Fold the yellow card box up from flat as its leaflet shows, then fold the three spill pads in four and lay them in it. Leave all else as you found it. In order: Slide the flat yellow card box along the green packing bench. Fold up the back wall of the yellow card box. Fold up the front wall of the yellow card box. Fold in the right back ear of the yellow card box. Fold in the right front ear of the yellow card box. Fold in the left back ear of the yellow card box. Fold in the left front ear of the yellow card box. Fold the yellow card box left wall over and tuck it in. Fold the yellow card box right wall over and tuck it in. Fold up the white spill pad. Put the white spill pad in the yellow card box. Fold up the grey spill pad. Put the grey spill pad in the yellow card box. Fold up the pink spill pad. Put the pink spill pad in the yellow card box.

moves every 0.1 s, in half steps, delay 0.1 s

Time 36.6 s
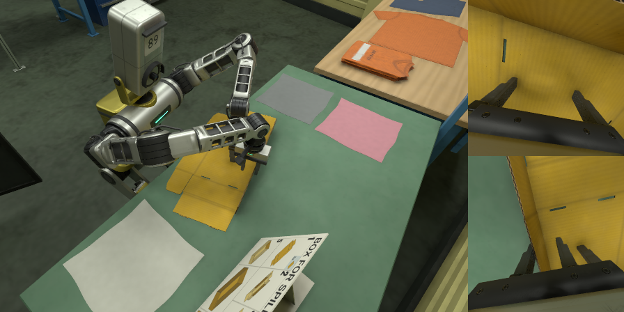C550 R515688392497600502406496534039e452625360 L506700428500600500467500406110e512628498

R472506482
R476504489
R478502496
R485502499
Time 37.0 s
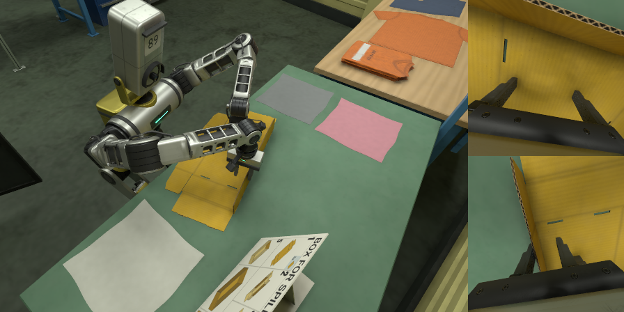C550 R510689388497600502406496534039e448624355 L506700428500600500467500406110e512628498

hold
hold
hold
R504500495
R513498492
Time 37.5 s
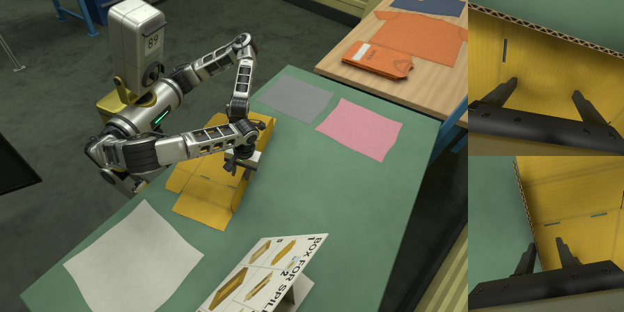C550 R508689388497600502406496534039e447623354 L506700428500600500467500406110e512628498

R518496491
R517494493
R519494494
R519494494
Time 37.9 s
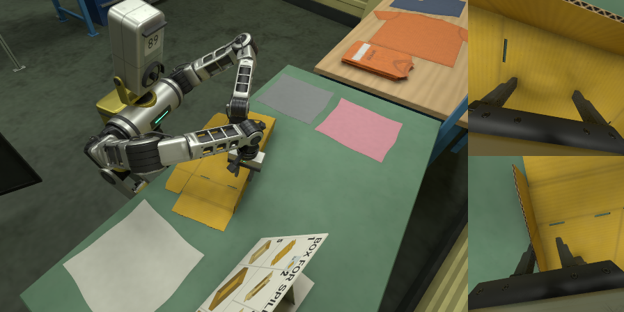C550 R511688386496600502406496534039e448624355 L506700428500600500467500406110e512628498

R512498496
hold
R503502499
hold
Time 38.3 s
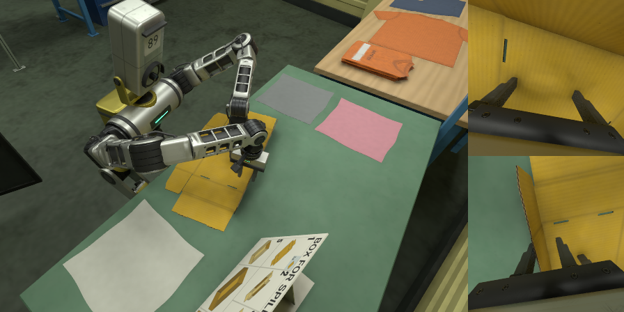C550 R513687385496600502406495534039e450625356 L506700428500600500467500406110e512628498

R500500500
R492492504498504499500
R481482506499508497500
R476482508
R474488508500502500500
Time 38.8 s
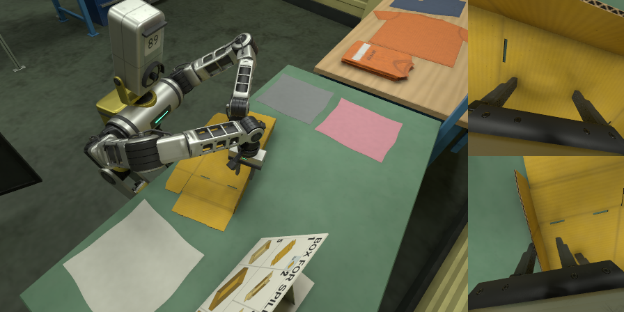C550 R510685386497600501407497538039e448623355 L506700428500600500467500406110e512628498

R473498510e480482495
R473502512
R474508512
R475512510
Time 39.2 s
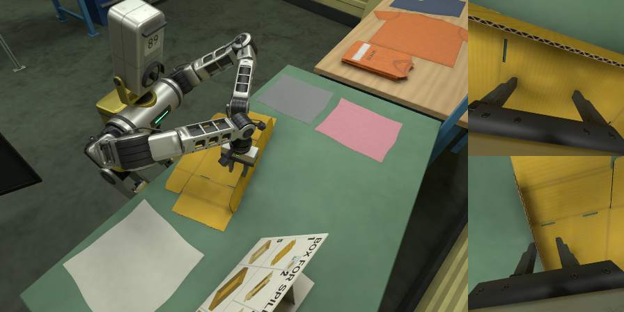C550 R505684388498600501408497538039e444620354 L506700428500600500467500406110e512628498

R475514510
R478516509
R480516508
R483516507
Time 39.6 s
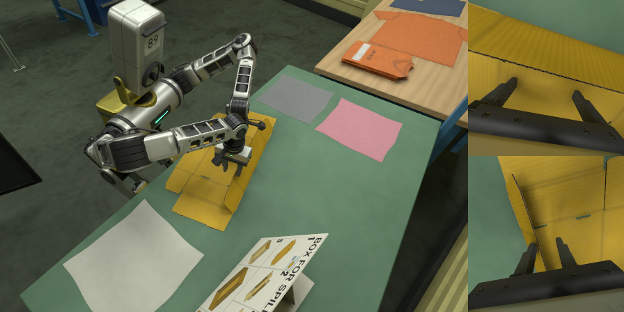C550 R500687390498600501407498538039e442619352 L506700428500600500467500406110e512628498

R487516506
R490516505
hold
hold
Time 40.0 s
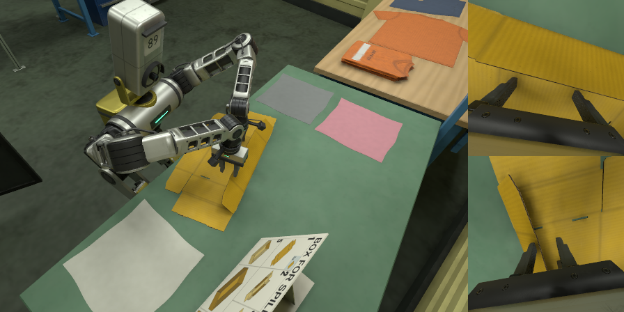C550 R498688391498600501408498538039e440618351 L506700428500600500467500406110e512628498

hold
hold
hold
hold
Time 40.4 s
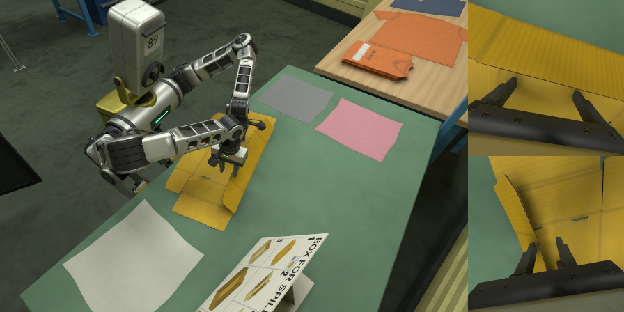C550 R498689391498600501408498538039e440618351 L506700428500600500467500406110e512628498

R507498498
R517488493
R529482489
R537482485
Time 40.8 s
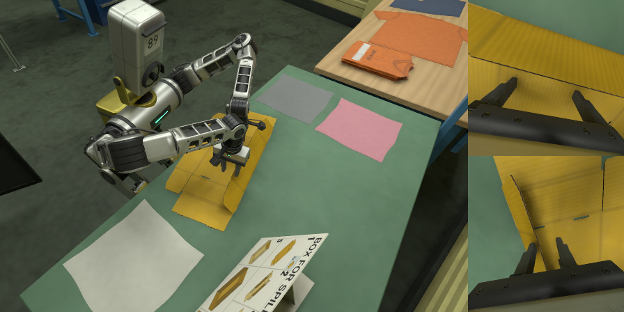C550 R500686390498600501408497538039e441619352 L506700428501600500467500406110e512628498

R542486483
R545494482
R545500482
R542504483
